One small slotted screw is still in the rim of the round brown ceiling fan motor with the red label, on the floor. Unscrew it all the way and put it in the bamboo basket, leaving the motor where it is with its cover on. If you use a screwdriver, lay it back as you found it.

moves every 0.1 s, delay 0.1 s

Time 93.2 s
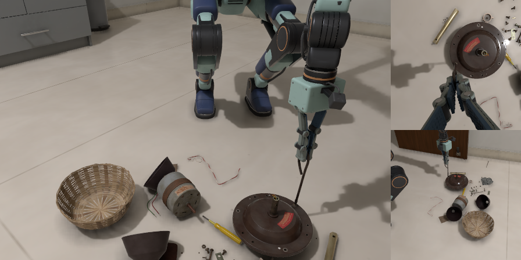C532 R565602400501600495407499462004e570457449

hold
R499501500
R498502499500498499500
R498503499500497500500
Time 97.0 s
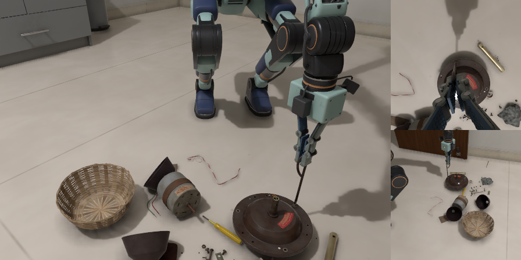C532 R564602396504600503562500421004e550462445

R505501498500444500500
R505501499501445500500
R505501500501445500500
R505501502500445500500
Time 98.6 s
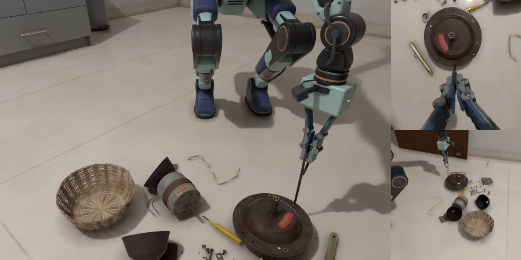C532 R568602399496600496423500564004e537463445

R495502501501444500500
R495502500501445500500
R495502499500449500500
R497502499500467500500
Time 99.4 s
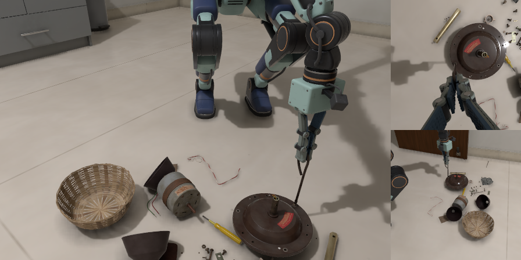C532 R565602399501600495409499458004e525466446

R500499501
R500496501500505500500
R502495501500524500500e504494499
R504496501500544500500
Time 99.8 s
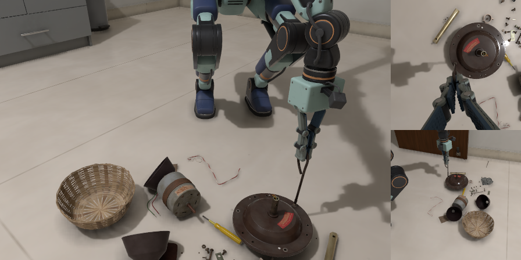C532 R565601399501600495406499465004e525465446

R505497500500554500500
R505497499500556500500
R505497499500556500500
R504497498499556500500
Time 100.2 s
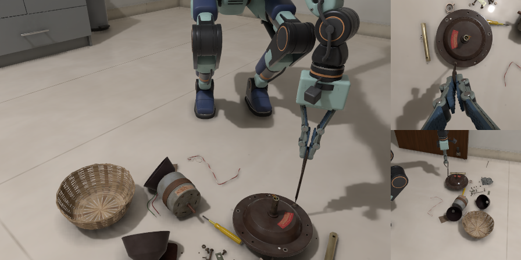C532 R567600400498600496409500542004e532462445

R504497496499557501500
R503498496500556500500
R502498496500556500500e511501499
R500498495500556500500
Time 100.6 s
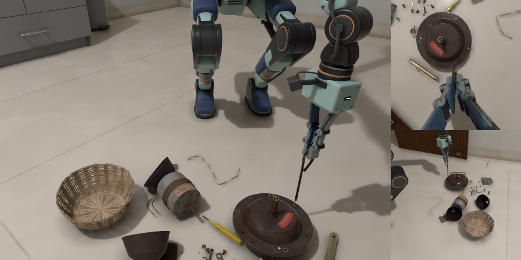C532 R568599398495600499471500596004e540460445

R500497495499556500500
R498498496499556500500
R498498495500555500500
R497499496500555500500
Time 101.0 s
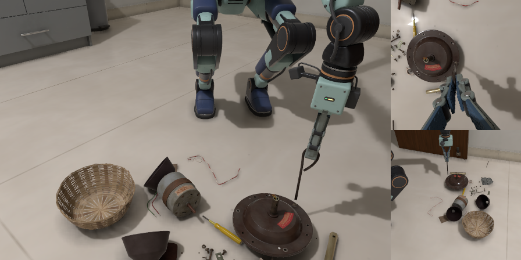C532 R568598396496600502552500585004e545460445

R497500497500556500500
R496500498500556500500
R495500499500555500500
R495500500499556501500
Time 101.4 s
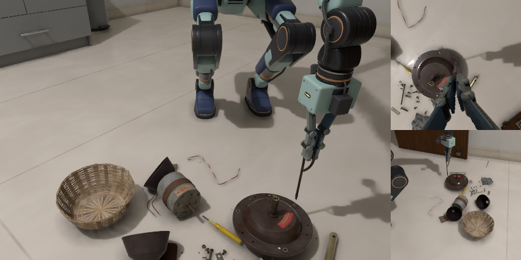C532 R566598395499600506599500517004e547461445

R495500501500555501500
R495500502500556500500
R496499502499556500500e502492500
R497499503500555500500e505491502
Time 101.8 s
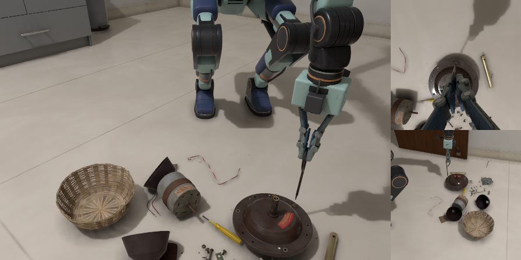C532 R564598395503600504579500438004e550459445

R497500504500556500500
R498499504500555500500
R499499505500556501500
R500500505500556501500
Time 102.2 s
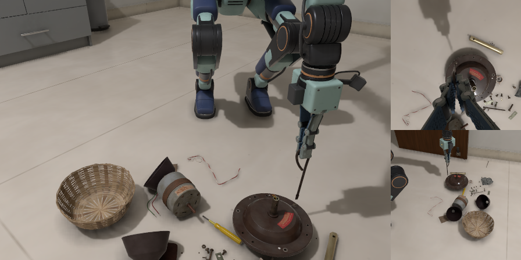C532 R563598397505600500506500400004e553455446

R502500504500555500500
R502500504500556500500
R503500503500555500500
R504500502499551501500
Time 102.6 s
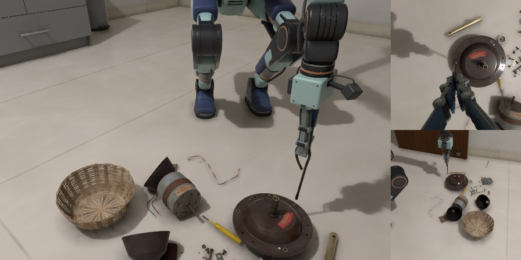C532 R564598399504600497430500429004e562453447

R503500502500532501500
R501500501500512500500e503499501
hold
hold
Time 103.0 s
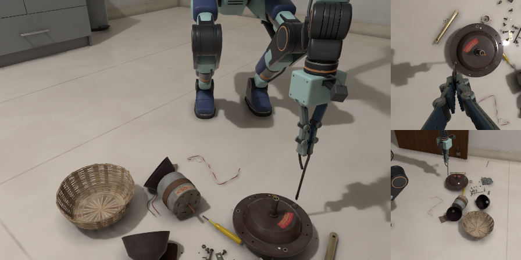C532 R565598399502600495408500462004e569454449

R500505501
R500509501
R501509500
R501506499
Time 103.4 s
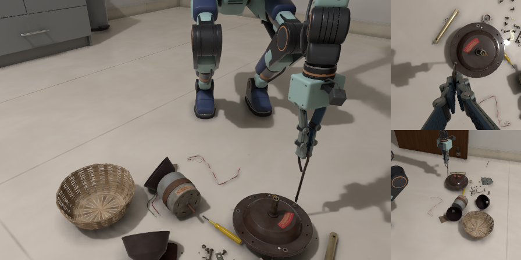C532 R565601400502600495408500461004e569455449

R500503500
R499502500
hold
R499500500
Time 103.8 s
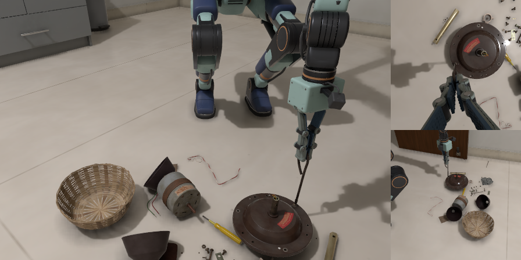C532 R565602400502600495408500461004e569457449

R499500500
hold
R499500499
hold
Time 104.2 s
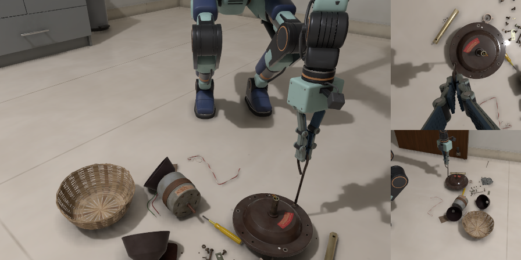C532 R564602399502600495408500461004e568457449

hold
R500500500500498501500
R501501501
R501502501500498500500
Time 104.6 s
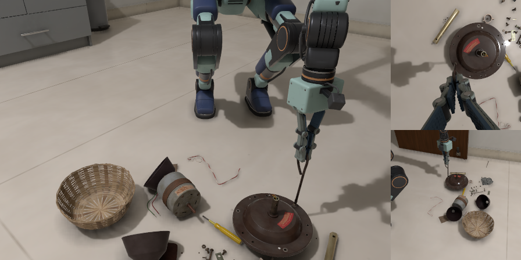C532 R564602399502600496408500460004e568457449

hold
hold
R499501499500477500500
R497501498500453500500
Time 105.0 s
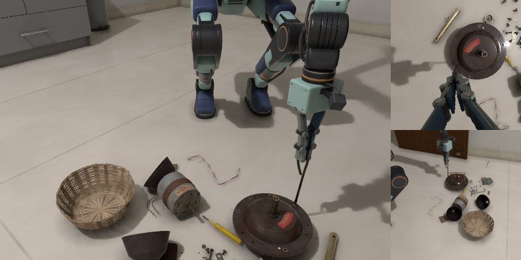C532 R564602400502600496411500455004e568458449

R497501497500445500500
R497501497500445500500
R498501496500444500500
R499501496501444499500
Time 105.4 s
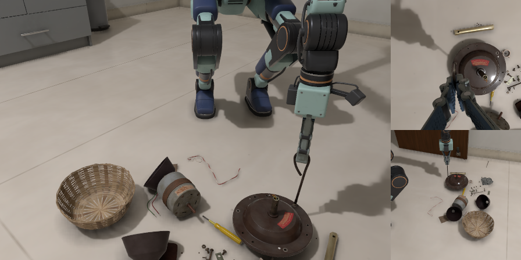C532 R563602398504600498473500404004e560458447

R500501496501445500500
R501501496500445500500
R502501496500444499500
R503502496501444499500
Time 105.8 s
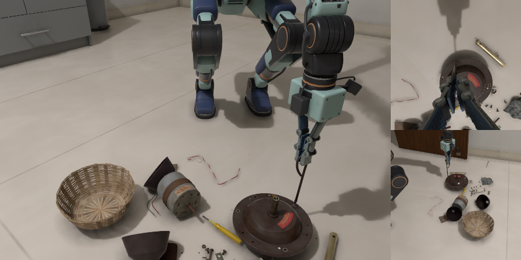C532 R564602396504600502553500415004e553461445

R504501497501444500500e488512498
R505501499500444500500e490509498
R504501500501445499500e493508499
R505501500501445500500
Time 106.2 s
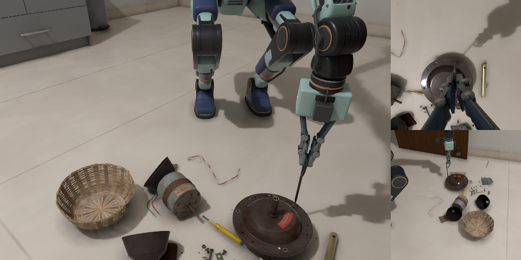C532 R565602395500600505599501483004e549464445

R505501502501445500500
R505501503501444500500
R504501504501444500500
R503501504501444500500
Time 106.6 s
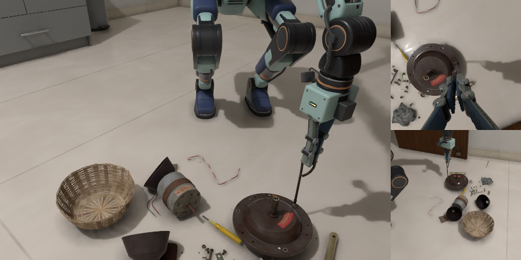C532 R567602395496600504579501562004e547465445

R502501505501445500500
R501502505501445500500
R500502506501445501500
R499502506501445501500
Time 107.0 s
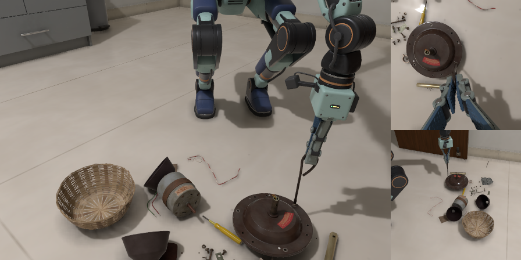C532 R568602397495600500507500600004e545464445

R498502505501444500500e482501500
R497502504501444500500
R496502504501445500500
R495502503501444500500
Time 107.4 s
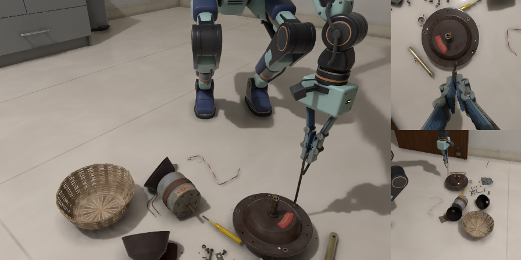C532 R568602399496600496431500572004e538463445

R495502502501444500500
R495502501500445500500
R495502500500444500500
R495502499501448500500
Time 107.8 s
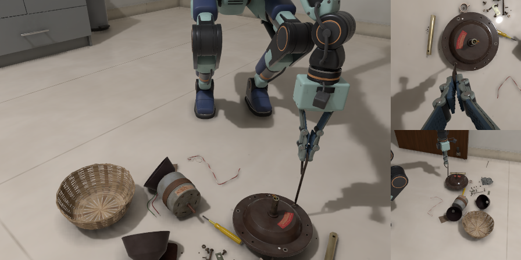C532 R566602400500600495400499497004e530464445

R497502499500468500500
R498502500500488500500
hold
hold
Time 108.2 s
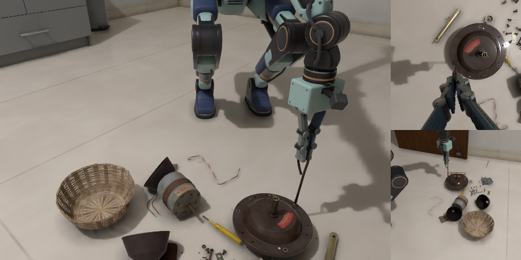C532 R565602399502600495409500458004e525466446

R500499501
R500496501500505500500
R502495501500524500500e504494499
R504496501500545500500
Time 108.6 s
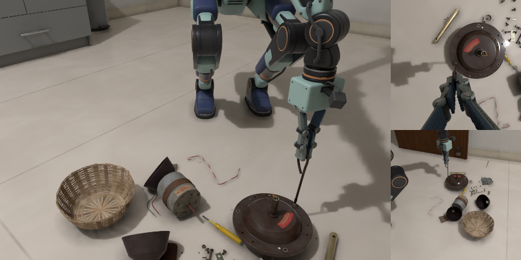C532 R565601399502600495407500464004e525465446

R505497500500554500500
R505497499499556500500
R505497498500556501500
R504497497500556500500
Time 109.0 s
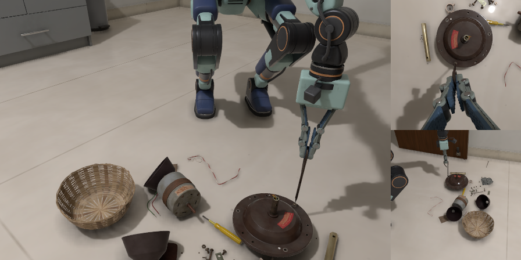C532 R567600400498600495409500542004e532461445

R503498497500556500500
R503498497499556500500
R502497496499555501500
R500497495500555501500e511502499
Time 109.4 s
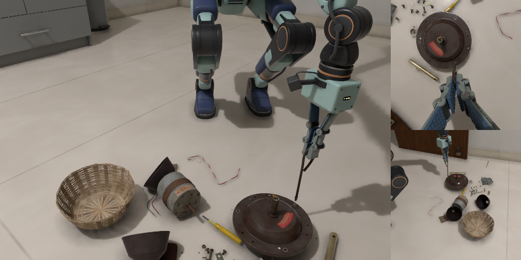C532 R568599398495600498471500596004e540460445

R499497495500556500500
R499498495499556500500
R498498495499556500500
R497499496500556500500
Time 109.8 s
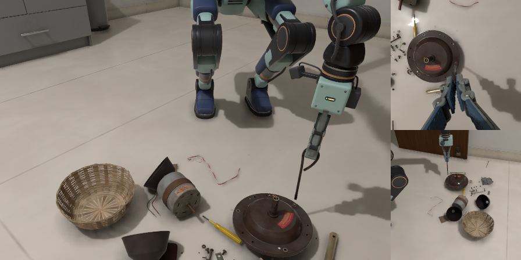C532 R568598396495600503552500585004e545460445

R496500498500556500500
R496501499499556500500
R495500498499555500500
R495499499500555500500
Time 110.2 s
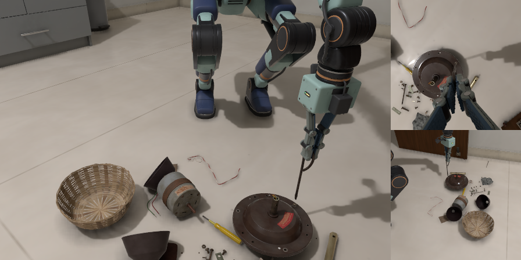C532 R566598395499600505598500517004e548461445

R495499500500555500500
R496500502500555500500
R496500503499555500500e504494499
R497500504500557500500
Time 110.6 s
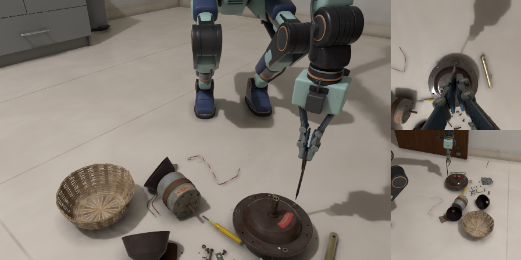C532 R564598395503600504579500439004e550459445

R498500504500556500500
R498499504500556501500
R499500505500555501500
R500500505500556500500
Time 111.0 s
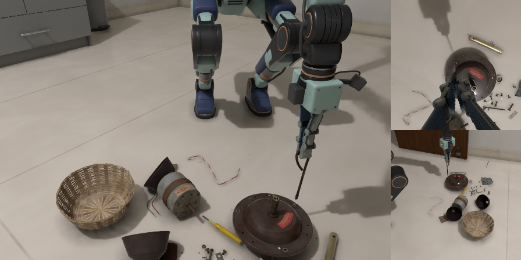C532 R563598397505600500507500400004e554455446

R501500505500556500500
R502499504500555500500
R504500503500556501500
R504500502500552501500
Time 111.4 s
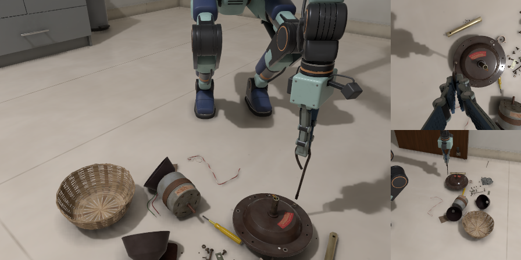C532 R564598399503600496422500437004e565453448

R503500502500532501500
hold
R500500500500501500500
hold
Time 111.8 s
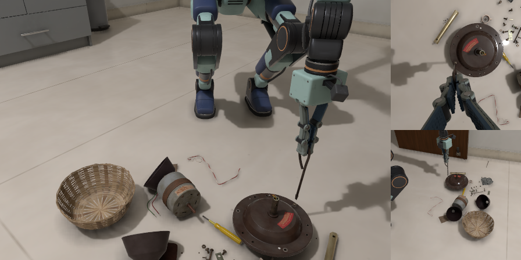C532 R565598400501600496408500461004e570454450

hold
R500504500
R500509500
R500510501
R500506500
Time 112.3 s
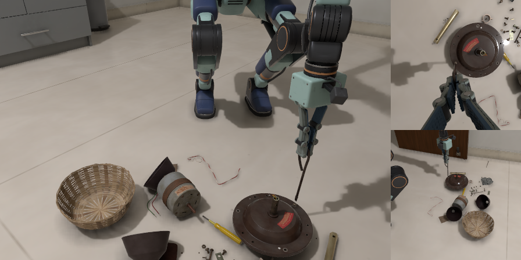C532 R565600400501600496408500461004e570456449

R500503500
R500501499
hold
R499500500
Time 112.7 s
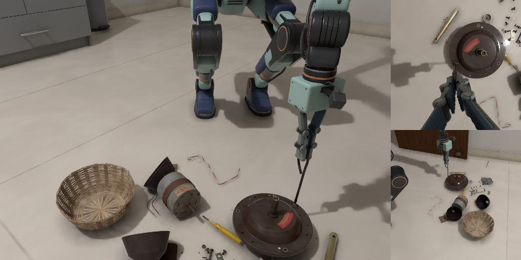C532 R565602400502600495408500461004e570457449

hold
R498500500
R498500499
hold
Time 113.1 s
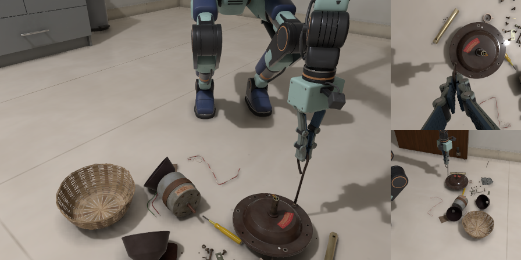C532 R564602400502600496408500461004e569457449

R500500500
R501501500499499500500
R501501500499498500500
R501501501500497501500
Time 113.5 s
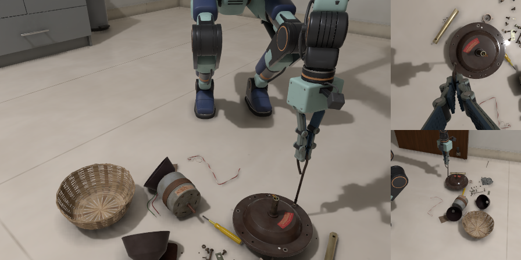C532 R564602399502600495408500461004e569457449

hold
hold
hold
R498501499501477500500
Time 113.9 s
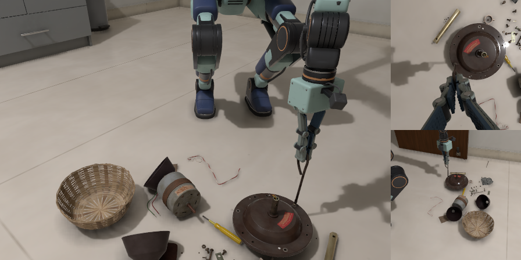C532 R565602399501600495409499458004e569458449

R497501498501454500500e473500492
R496501498501445499500
R497501497501444499500
R498501496500444500500
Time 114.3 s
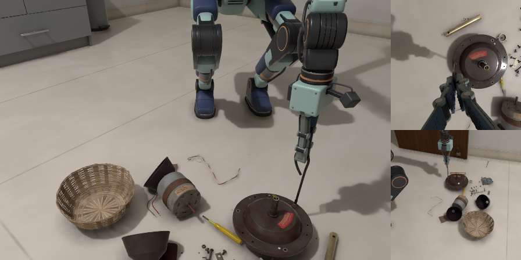C532 R564602399504600497444500417004e561457447

R499501496500445500500
R500501496500445500500
R501501496501444500500
R502501496501444500500
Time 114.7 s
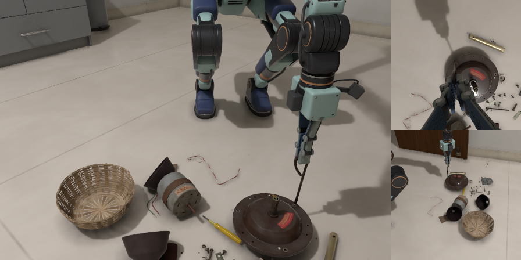C532 R563602397504600501524500403004e553460445

R503501496500445499500
R504501497500444499500
R505501498501444500500
R505501499501444500500
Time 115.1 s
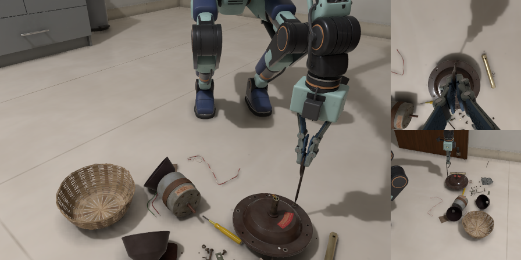C532 R564602395502600504588500453004e549463445

R505501501501445500500
R505501502501445499500
R505501503501445500500
R504501504501445500500
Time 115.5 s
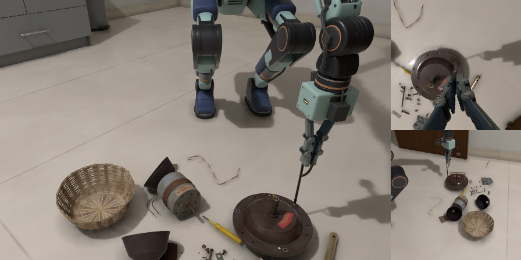C532 R567602395498600505594500535004e548465445

R503501504501444500500
R502502505501444500500
R501502505501445500500
R500502506501446500500e487498500
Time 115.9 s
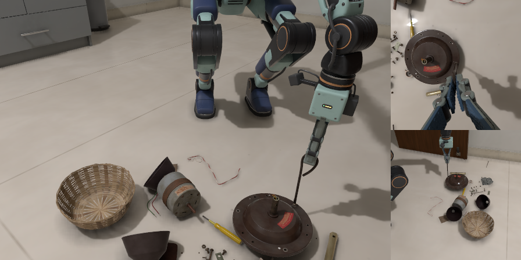C532 R568602396495600501537500593004e546464445

R499502506501445500500e485499500
R498502505501444500500e485500500
R497502504501444500500e482500501
R496502504500445500500e481500501
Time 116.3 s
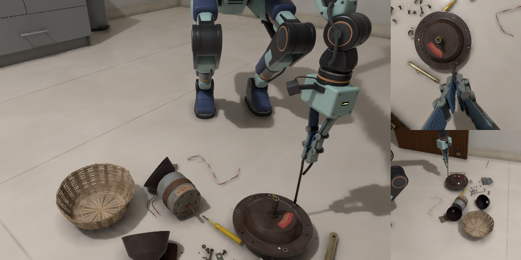C532 R568602398495600498455500590004e540463445

R496502503500444500500e479504501
R495502502501445500500e480505502
R494502501501445500500e478506503
R495502500501445500500e478508504
